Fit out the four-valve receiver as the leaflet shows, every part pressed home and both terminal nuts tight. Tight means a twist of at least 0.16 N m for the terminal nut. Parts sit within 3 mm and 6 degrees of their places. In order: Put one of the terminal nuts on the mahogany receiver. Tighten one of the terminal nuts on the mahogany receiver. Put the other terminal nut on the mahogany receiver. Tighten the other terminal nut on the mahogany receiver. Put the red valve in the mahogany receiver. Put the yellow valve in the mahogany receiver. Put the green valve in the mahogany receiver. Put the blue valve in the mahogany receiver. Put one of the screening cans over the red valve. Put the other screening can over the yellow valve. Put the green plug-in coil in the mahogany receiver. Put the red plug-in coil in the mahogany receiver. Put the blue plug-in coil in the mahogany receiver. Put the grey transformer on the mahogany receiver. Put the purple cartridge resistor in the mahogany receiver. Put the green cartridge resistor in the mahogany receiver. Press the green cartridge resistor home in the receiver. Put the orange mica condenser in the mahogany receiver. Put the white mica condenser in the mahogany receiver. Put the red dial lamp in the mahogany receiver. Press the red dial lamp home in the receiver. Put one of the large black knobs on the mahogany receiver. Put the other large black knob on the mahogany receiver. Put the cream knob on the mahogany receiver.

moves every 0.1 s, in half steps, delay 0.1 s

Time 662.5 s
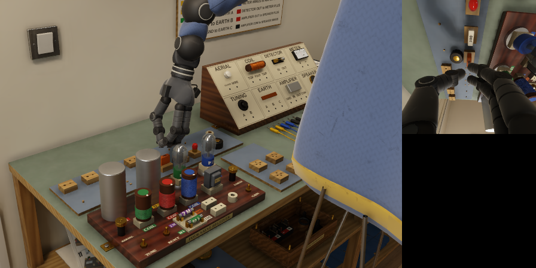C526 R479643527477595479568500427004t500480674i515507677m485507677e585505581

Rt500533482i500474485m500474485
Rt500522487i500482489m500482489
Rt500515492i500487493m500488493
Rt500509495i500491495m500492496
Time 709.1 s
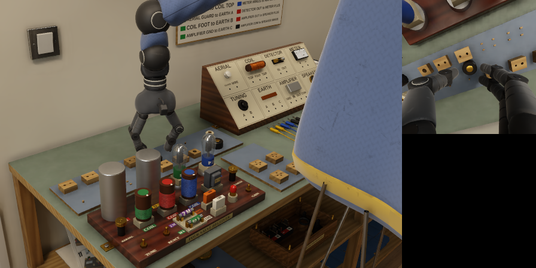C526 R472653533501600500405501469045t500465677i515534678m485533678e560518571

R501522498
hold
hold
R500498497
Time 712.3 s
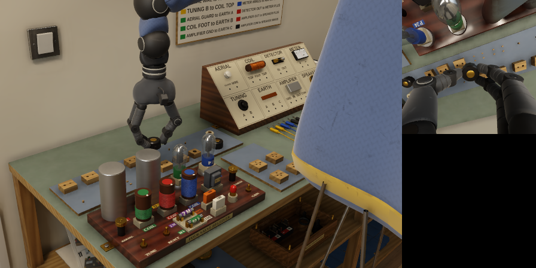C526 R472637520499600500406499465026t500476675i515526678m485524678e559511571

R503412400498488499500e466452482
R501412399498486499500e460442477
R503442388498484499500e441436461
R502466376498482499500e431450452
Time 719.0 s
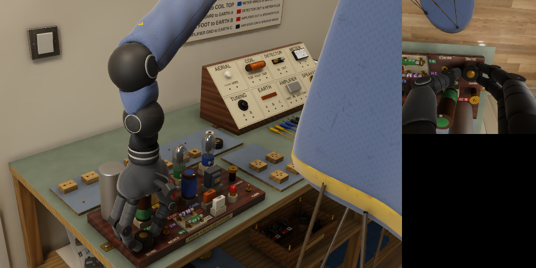C526 R474654440499600497426497433035t500471676i515530678m485528678e514524532

hold
Rt500499500m500502500
R500500497t500498501
hold
Rt500498501m500501500
Rt500499500
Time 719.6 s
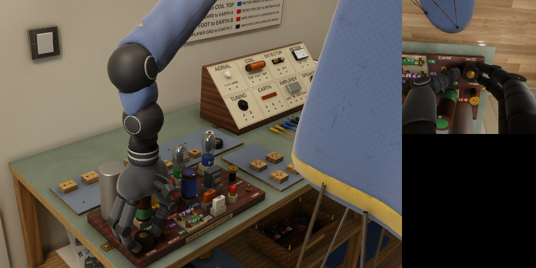C526 R474654440499600497426497433039t500469677i515530678m485530678e513524532

hold
R501486498t500497500i500503500m500503500
R503464500
R505440512500494500500i500502500
R511418530501486498500e519430534
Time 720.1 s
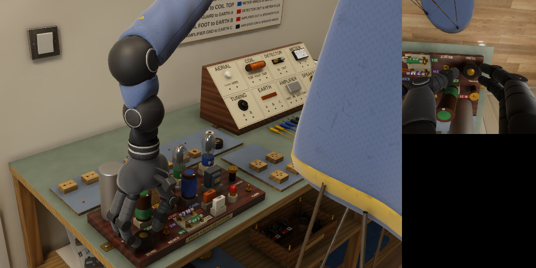C526 R474649440499600497426497432043t500466677i515533678m485532678e514522533

R519412552501476498500e533414548
R523414572500466500500
R531428591501454498500
R535440605500444497500
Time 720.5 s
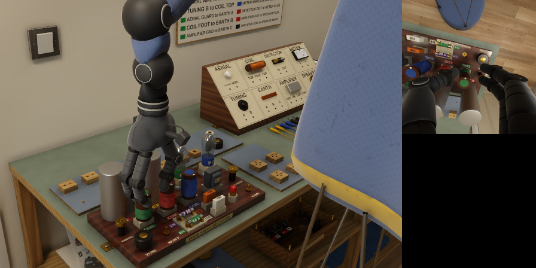C526 R479631453499600497442497418044t500466677i515533678m485533678e521505542

R536454609500434497500e583438569
R538466610501428498500e585438566
R536472609501426498500e585444558
R535476605500424500500e584452550
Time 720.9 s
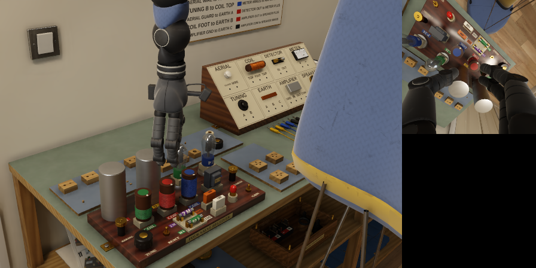C526 R487622477501600498489498401044t500466677i515533678m485533678e538491557

R534482602500424500500e584458547
R533484601502424501500e583464544
R533486601502426501500e580464536
R534492599501424498500
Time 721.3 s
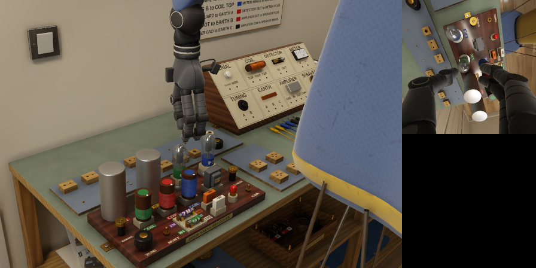C526 R495619500501600499545498411044t500466677i515533678m485533678e557481567

R533494598500424500500
R533504598502428501500e567468523
R534516599502428501500e561468517
R533526601502430501500e560488519
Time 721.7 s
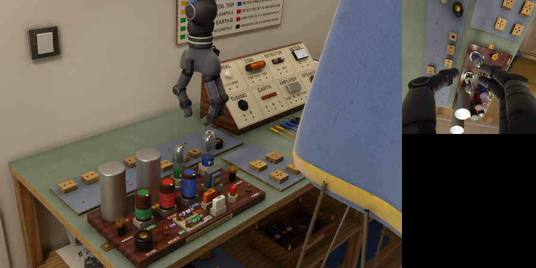C526 R502619523501600500585499448044t500466677i515533678m485533678e573474573

R534542602499432502500e562510523
R534554599500438503500e568544531
R532566595502444501500e580598541
R530572585502454501500e586632541
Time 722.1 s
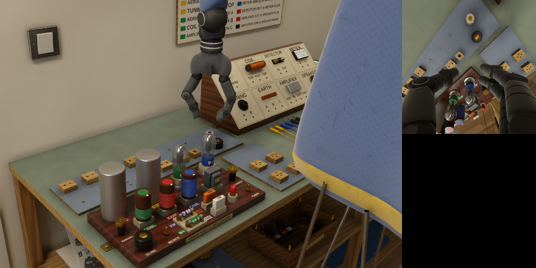C526 R510630545501600500600499494044t500466677i515533678m485533678e586475578

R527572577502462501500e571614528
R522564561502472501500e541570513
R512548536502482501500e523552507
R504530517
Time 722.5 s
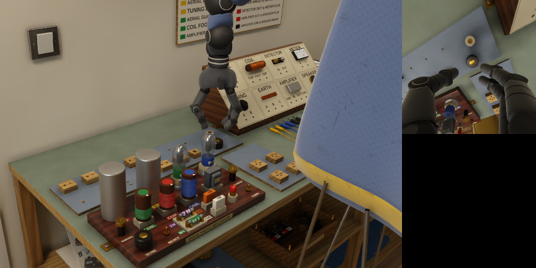C526 R516645561501600499598499520044t500466677i515533678m485533678e600496584

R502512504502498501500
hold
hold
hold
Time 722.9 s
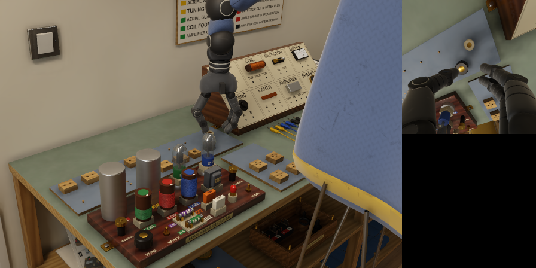C526 R516648562501600500597500523044t500466677i515533678m485533678e602501585

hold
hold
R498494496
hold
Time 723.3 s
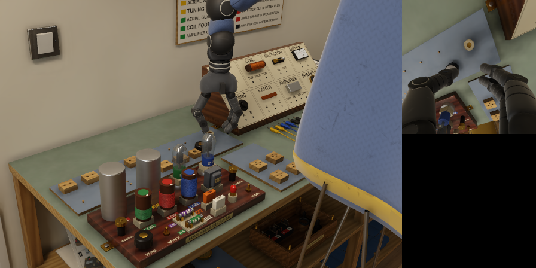C526 R516648562500600500597500522044t500466677i515533678m485533678e602501585

hold
hold
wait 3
R489488491
R477482484
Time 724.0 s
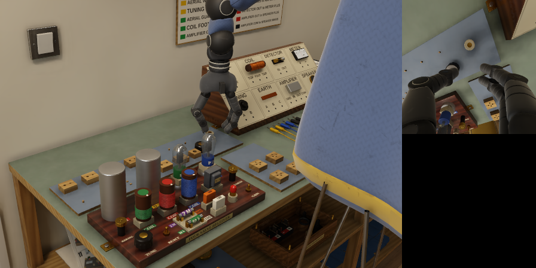C526 R516647562500600500597500522044t500466677i515533678m485533678e602500585

R459486474
R450496469502500501500
R458508472
R476518482
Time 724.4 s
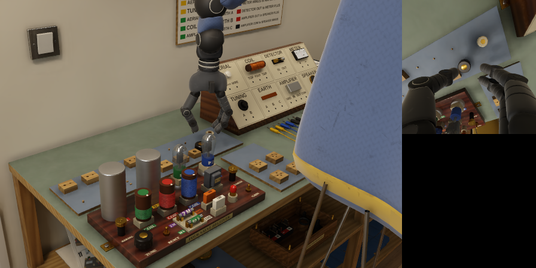C526 R507646557500600500597500522044t500466677i515533678m485533678e595500583

R489512491
R498502496
hold
hold
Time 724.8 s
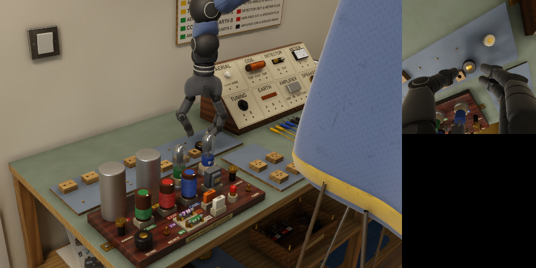C526 R505648556500600500597500522044t500466677i515533678m485533678e591503583

hold
R500498497
hold
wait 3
R500520497
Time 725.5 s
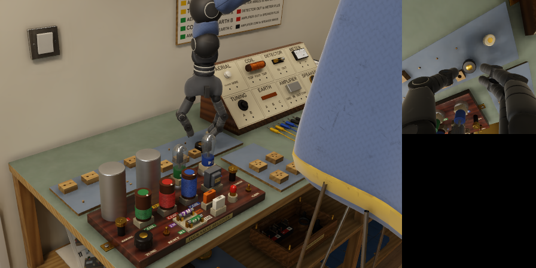C526 R505648556500600500597500522044t500466677i515533678m485533678e591503583

R498544496
R501552496
R500542497
R500522497
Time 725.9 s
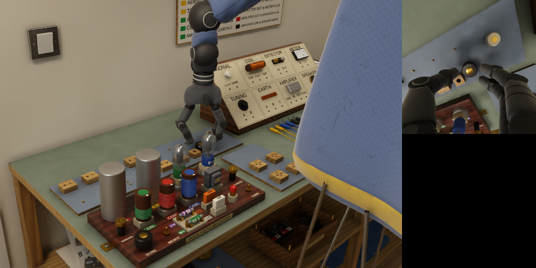C526 R505656556500600500597500523044t500466677i515533678m485533678e589508582

hold
hold
hold
R500498497
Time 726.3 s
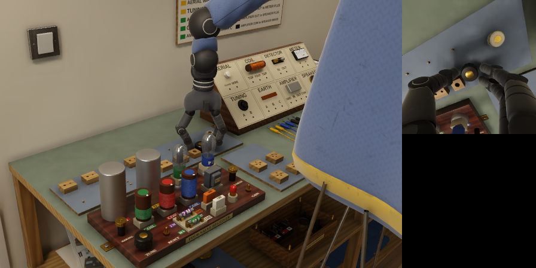C526 R505659556500600500597500522044t500466677i515533678m485533678e589510582

Rt500505500i500495500m500495500
hold
Rt500505500i500495500
Rt500505500i500495500m500496500
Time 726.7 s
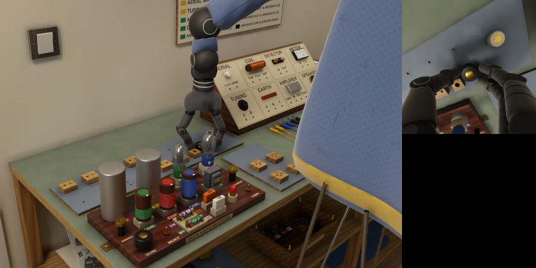C526 R505659556500600500597500522037t500469677i515530678m485530678e589510582

Rt500505500i500495500m500496500
Rt500501500i500499500m500496500
Rt500507498i500494498m500496499
Rt500521492i500483494m500485495
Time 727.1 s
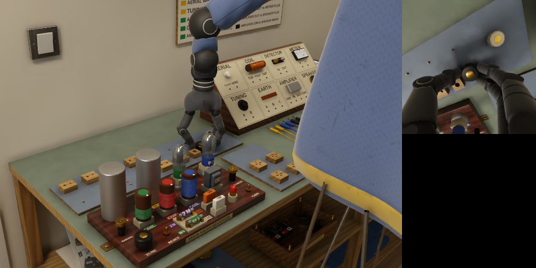C526 R505659556500600500597500522031t500472677i515527679m485526678e589510582

Rt500534484i500473489m500475490
Rt500537481i500470487m500471488
R500494497i500469487m500471488
R500492497
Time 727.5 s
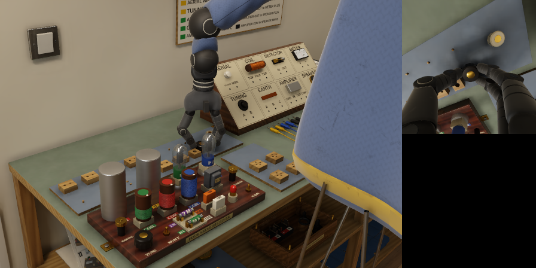C526 R505659556500600500597500522026t500476675i515525678m485525678e589510582

R500488497m500470488
R500484497
R500480497
R500478497t500533484i500470488m500472489
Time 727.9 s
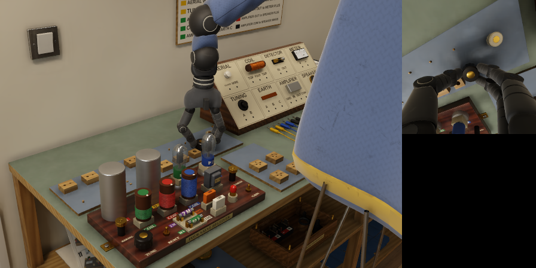C526 R505657556500600500597500522026t500476675i515525678m485525678e589509582

R500480497t500528488i500474491m500476491
R500480497t500524490i500477492m500479493
R500484497
Rt500525490
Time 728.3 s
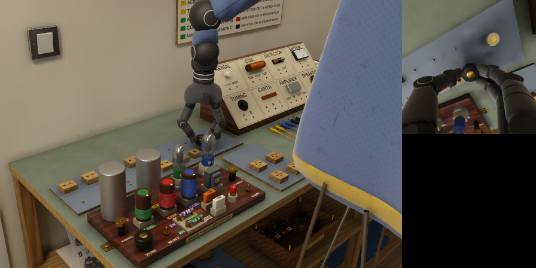C526 R505653556500600500597500522027t500476675i515526678m485525678e590507582

hold
hold
R499476486
R496452471
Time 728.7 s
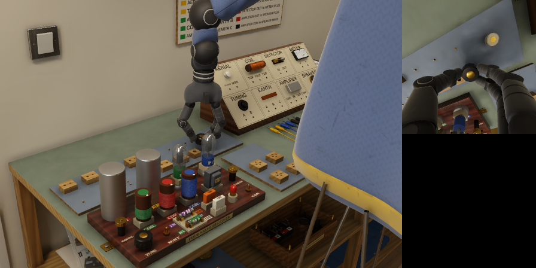C526 R505653555500600500597500522027t500476676i515525678m485525678e590506582

R490430450501500498500t500527488i500476491m500477491
R487416432e475456492
R483408418t500530486i500473490m500475490e468450489
R482406412t500534484i500470488m500472489e465450486
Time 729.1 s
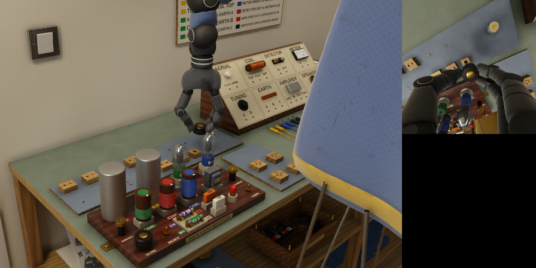C526 R502637544500600501597500522027t500476676i515525678m485525678e588499582

R483414405t500535482i500469487m500471488e457454482
R481426395500500497500
R478454383
R476482373
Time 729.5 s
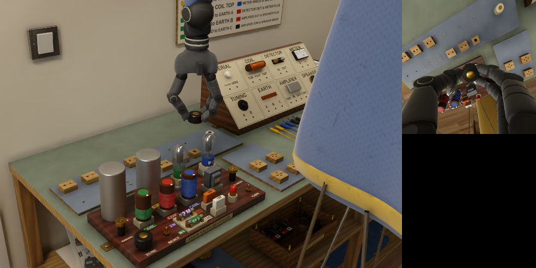C526 R498620523500600501597500522026t500476675i515525678m485525677e579488578

R476496370498500496500e404510459
R476500370e402510455
R477502371e402516446
R477508371500502500500
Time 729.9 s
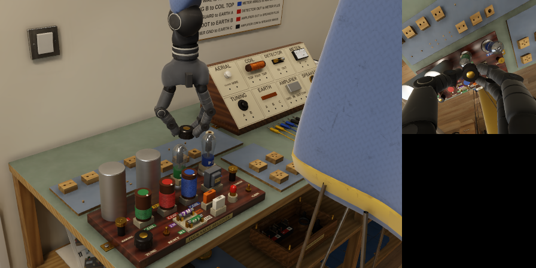C526 R492620496502600501598498522026t500476675i515525678m485525677e558489569

R478520374
R476530376498500499500
R478548383
R480560390500500500500
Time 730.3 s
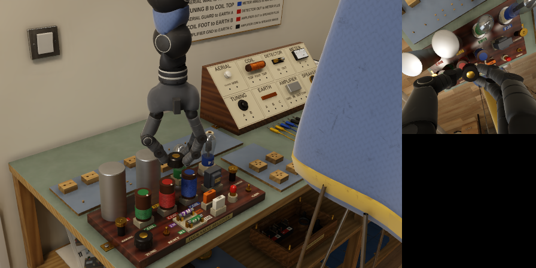C526 R487625469503600501598497521026t500476675i515525678m485525677e536495555

R483572408e429562432
R488580427500500500500
R493570455
R500554479
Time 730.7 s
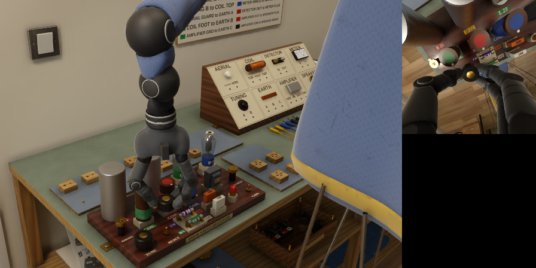C526 R484642451504600501598496521026t500476675i515525678m485525677e519509540

R501526493
R501508498
hold
hold
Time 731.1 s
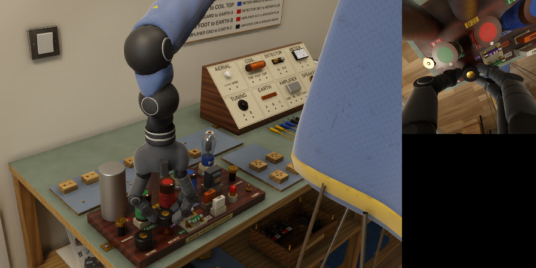C526 R484647450503600501598497521026t500476675i515525678m485525677e517515538

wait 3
R500498497
hold
hold
R501500496502500501500
R505502494
R506502492502500501500
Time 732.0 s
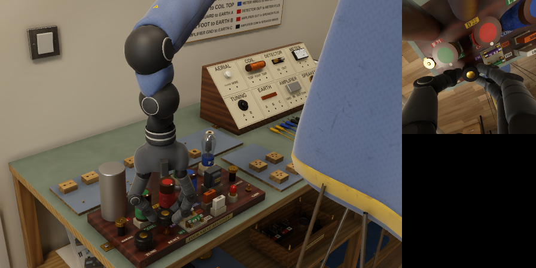C526 R483647450502600501598497521026t500476675i515525678m485525677e517515538

R504504495
R500508497
R500508497t500534483m500470487
R500508497
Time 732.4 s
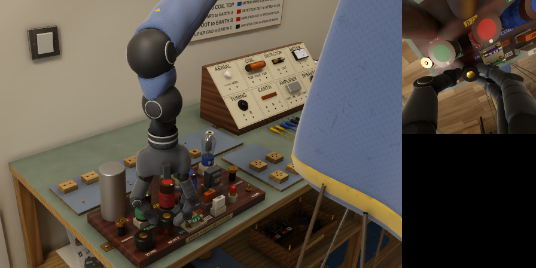C526 R484649449502600502598498521026t500476675i515525678m485525677e517516538

R500508497
R500506497t500530486i500473489m500474489
R500506497t500525490i500477491m500478491
R500508497t500524491i500477492m500478492
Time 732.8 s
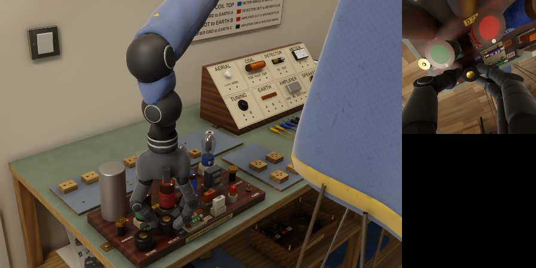C526 R484651449502600502598498521026t500476675i515525678m485525677e517518537

R500508497t500526489i500476491m500477491
R500506497t500525490i500477492m500479492
hold
hold
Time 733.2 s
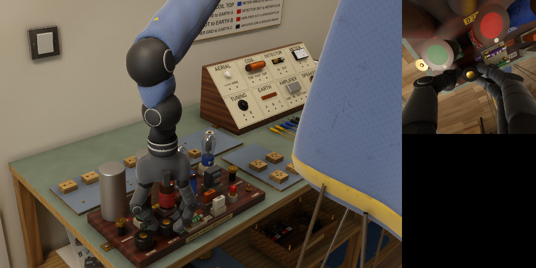C526 R484653449502600502598498521027t500475676i515525678m485525677e517519537

hold
R498500499
R498504499
R500508497t500527489i500476491m500477491
R500512497t500530487i500473490m500474490
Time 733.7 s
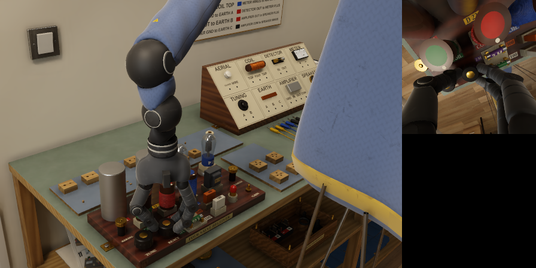C526 R484653449502600502598498521027t500475676i515525678m485525677e517520537

R498514499t500533484i500470487m500472488
R498518499t500535483i500469487m500470488
R498522499t500536482i500470488m500472489
R498498499
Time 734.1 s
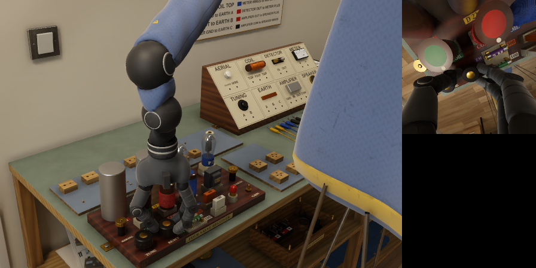C526 R484654449502600502598498521026t500476675i515525678m485525677e517520537

hold
hold
hold
hold
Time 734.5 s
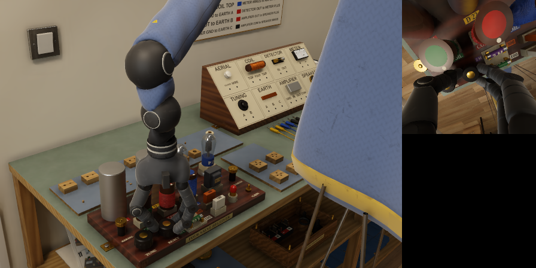C526 R484654449502600502598497521026t500476675i515525678m485525677e517520537

hold
hold
R501498498
R501496498
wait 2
R500498497t500519493i500484495m500485496
R498500499t500501500i500499500m500499500
Rt500499500i500501500m500501500
Rt500498500i500502500m500502500
Rt500497500i500503500m500503500
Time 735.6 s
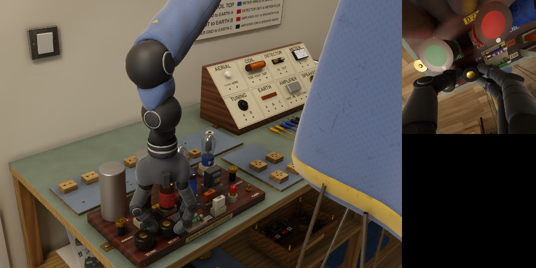C526 R484654449502600502598498521031t500474676i515528678m485528678e517520537

R501500498
R501496498t500500499i500500499m500499499
R501474498
R502448501500502500500t500499500i500499500m500498500
